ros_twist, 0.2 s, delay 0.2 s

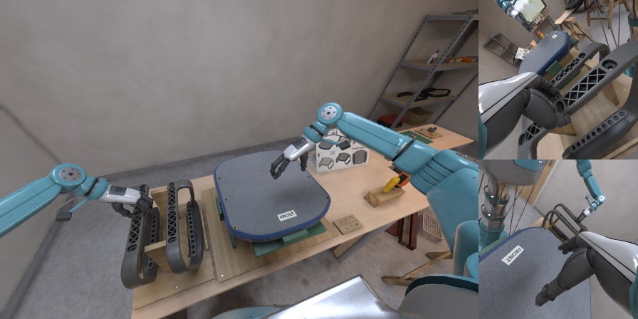R 436 -321 370, 0 0 -100, 0 100 0, 96, tips 15 -12 123, 21 106 124, 4 106 125. L 493 227 274, -2 0 -100, -1 100 0, 34, tips 15 -23 124, 21 -72 125, 4 -72 125. Base. Head -17 41. Camera 103 -25 788, 72 -22 -66, -30 -95 0

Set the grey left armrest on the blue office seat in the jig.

right_twist: {linear: {x: 0.000, y: 0.000, z: 0.000}, angular: {x: 0.00, y: 0.00, z: 0.00}}
right_gripper: {position: 0.096}
right_thumb: {thumb_x: 0.000, thumb_y: 0.000, thumb_z: 0.000}
right_index: {index_x: 0.000, index_y: 0.000, index_z: 0.000}
right_middle: {middle_x: 0.000, middle_y: 0.000, middle_z: 0.000}
left_twist: {linear: {x: 0.001, y: -0.001, z: 0.239}, angular: {x: 0.00, y: 0.00, z: 0.00}}
left_gripper: {position: 0.019}
left_thumb: {thumb_x: -0.005, thumb_y: 0.010, thumb_z: 0.005}
left_index: {index_x: 0.000, index_y: -0.005, index_z: 0.000}
left_middle: {middle_x: 0.000, middle_y: 0.000, middle_z: 0.000}
cmd_vel: {linear: {x: 0.000, y: 0.000}, angular: {z: 0.00}}
head: {pan: 0.00, tilt: 0.00}
